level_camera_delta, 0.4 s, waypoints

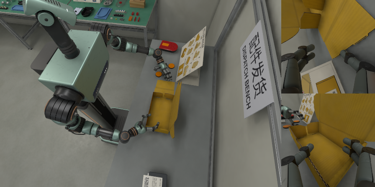R 4 984 314, 81 22 55, 58 -11 -81, 72, tips 0 -45 145, 12 44 147, -12 44 146. L 143 1031 684, 36 53 -77, -21 85 48, 63, tips 0 39 145, 12 -41 147, -12 -41 147. Base. Camera 1076, -8 88 47, 100 9 0

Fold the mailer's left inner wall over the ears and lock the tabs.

R498514500498499500502t500497500i500500500m500500501 L498493490499500501505t500505501i500500500m500500500 B500500500
